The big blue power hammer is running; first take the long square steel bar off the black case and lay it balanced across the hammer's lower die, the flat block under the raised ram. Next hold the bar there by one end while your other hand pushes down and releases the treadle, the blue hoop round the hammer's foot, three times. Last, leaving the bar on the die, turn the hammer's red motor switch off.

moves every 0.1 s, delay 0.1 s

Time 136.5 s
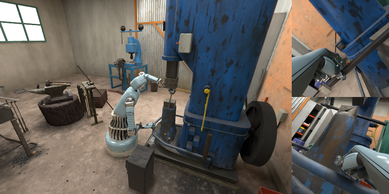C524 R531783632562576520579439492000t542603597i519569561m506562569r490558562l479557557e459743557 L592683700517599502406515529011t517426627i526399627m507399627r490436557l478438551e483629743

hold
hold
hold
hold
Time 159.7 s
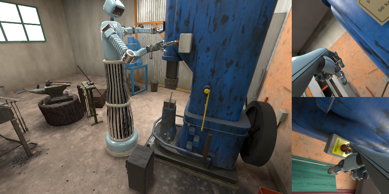C524 R548519576525507403591465521108t541568627i529705585m506698614r490558562l478557557e464532548 L577490713561579489422562513041t516440627i526382628m507382627r490437572l479439563e452474754

R499495500490502504500t500501500i500497506m503506492e518469490
Rm501506492e507488498
Rt500499500i499494510m499506492 L500500501
Ri499493511m498508491 L501500500
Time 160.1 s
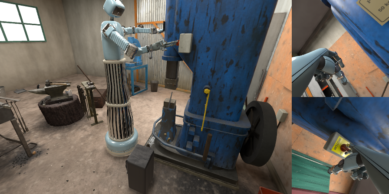C524 R547517576523499403592469522108t541569627i529705585m507696615r490558562l478557557e469524545 L577490713561579489422561513041t516440627i526382628m507382627r490437572l479439563e452474754

Rt500499500i499492512m497510489
Rt500501500i500492513m497512487
R500502501503500500500m497512487
R498504503507499498500t500501500i501492512m498512487 L500500500
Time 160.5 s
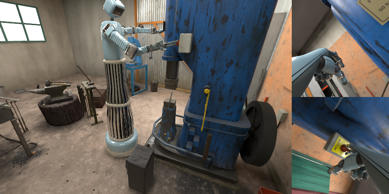C524 R547517576524501403592468522108t541569627i529705587m503696614r490558562l478557557e469524546 L577489713561579489422562513041t516440627i526382628m507382627r490437572l479439563e452474754

R496506505511498497500t500499500i501493511m501512488
R494507506513497496500i501494509m505511489
R484507507513496496500i499495507m509509491
R472507507513496496500t500501500i496497504m512506493
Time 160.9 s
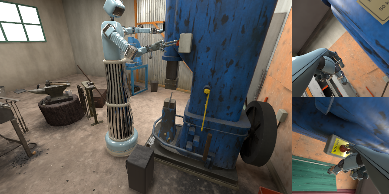C524 R544521579528518406589459519108t541568627i531700594m506704607r490558562l478557557e466529547 L578490713560579489422561513041t516440627i526382628m507382627r490437572l479439563e452474754

R465505507512497497500t500501500i496502497m510499500
R464504507510498497500i499505493m499494507
R467503506508498497500t500499500i501504494m494493508
R471503505507499497500m493495506
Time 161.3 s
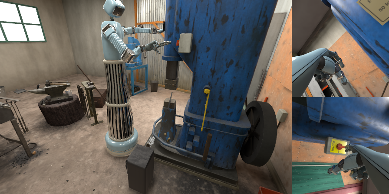C524 R529524582534531411586452515108t541569627i528703589m510702610r490558562l478557557e459535546 L577490713560579489422561513041t516440627i526382628m507382627r490437572l479439563e452474754

R476503504506500498500t500499500m496497503e485516505
R481502504505500499500t500501500m498499501e481520507
R488501502503500499500i500500499e486514505
Rt500501500e494506502
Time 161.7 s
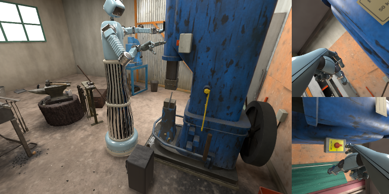C524 R521525584535537414585449512108t541568627i529704588m506699612r490558562l478557557e452541548 L577490713561579489422561513041t516440627i526382628m507382627r490437572l479439563e452474754

R499500500500500500500t500499500
R500500500
Rt500499500 L500500499
Rt500501500
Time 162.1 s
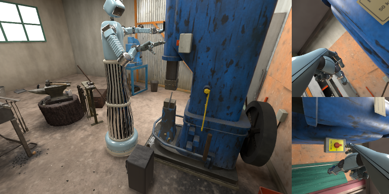C524 R521525584535538414585449512108t541568627i529704587m506699612r490558562l478557557e452542548 L578490713561579489422561513041t516440627i526382628m507382627r490437572l479439563e452474754

Rt500501500
hold
Rt500499500
hold
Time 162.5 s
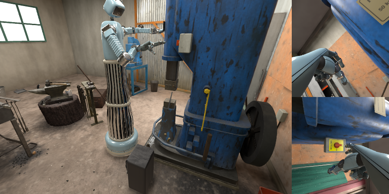C524 R521525584535537414585449512108t541569627i529704587m506699612r490558562l478557557e452542548 L578490713561579489422561513041t516440627i526382628m507382627r490437572l479439563e452474754

Rt500499500
Rt500501500
hold
Rt500501500
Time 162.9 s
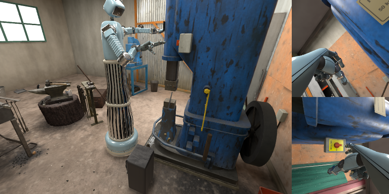C524 R521525584535537414585449512108t541568627i529704587m506699612r490558562l478557557e452542548 L578490713561579489422561513041t516440627i526382628m507382627r490437572l479439563e452474754

Rt500499500
hold
hold
Rt500501500
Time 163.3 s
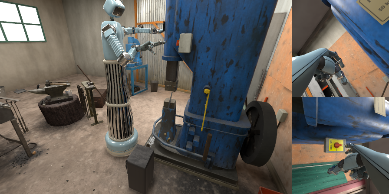C524 R521525584535537414585449512108t541568627i529704587m506699612r490558562l478557557e452542548 L578490713561579489422561513041t516440627i526382628m507382627r490437572l479439563e452474754

Rt500501500
hold
Rt500499500
